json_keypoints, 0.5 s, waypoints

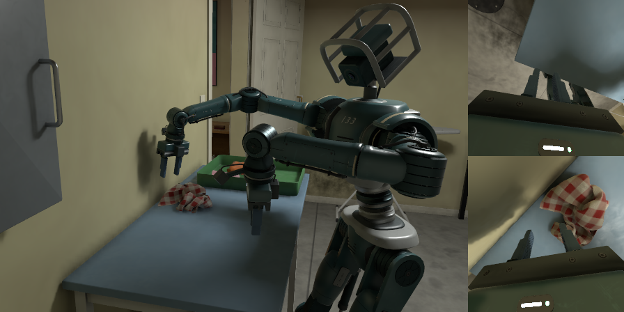R 621 -304 136, 14 -8 -99, -80 -59 -7, 52. L 445 292 182, -2 -17 -98, -16 -97 17, 26. Base. Camera 658 1111 561, -19 -95 -25, -98 19 2
{"right": {"points": [603.4, -295.0, 254.4, 649.6, -283.1, 138.6, 591.8, -325.7, 133.5]}, "left": {"points": [448.1, 312.4, 300.5, 441.5, 269.4, 186.3, 448.9, 314.2, 178.3]}, "base": [0.0, 0.0, 0.000]}

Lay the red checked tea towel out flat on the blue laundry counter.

{"right": {"points": [610.2, -305.1, 190.4, 647.2, -289.4, 72.6, 620.0, -349.8, 74.6]}, "left": {"points": [448.4, 312.2, 300.5, 441.8, 269.2, 186.3, 449.3, 314.0, 178.3]}}
